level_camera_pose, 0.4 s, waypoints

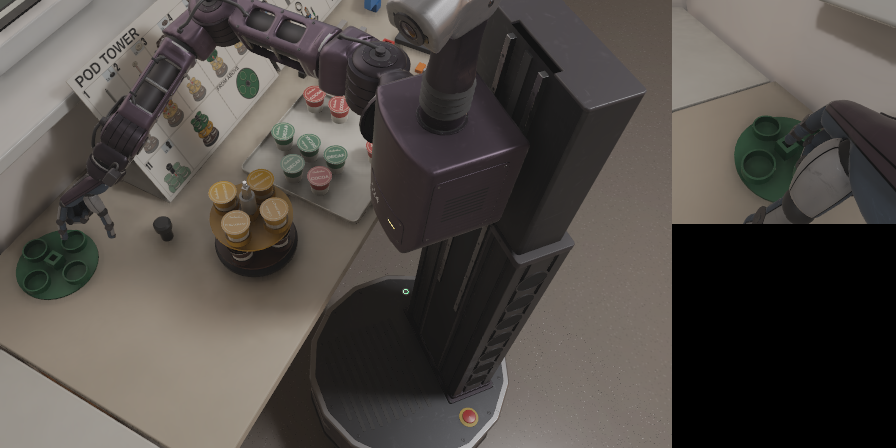R -447 909 585, 3 87 -50, -100 2 -4, 49, tips 13 -3 105, 12 81 105, 5 36 63, -8 34 55, -18 33 50. Base. Camera 999, 0 83 55, 100 0 0
R388727396503587450400502496049t500500500i500500500m500500500r500500500l500500500 B500500500

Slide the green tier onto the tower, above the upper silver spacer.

R368737394476587456413500548049t500501500
